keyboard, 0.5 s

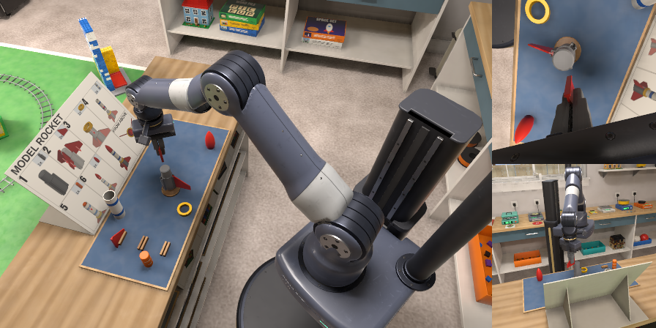R -258 813 686, 0 100 -1, -97 0 -26, 2. Base. Camera 970, 0 79 61, 100 0 0

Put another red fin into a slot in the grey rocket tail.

> d1 f21 x2
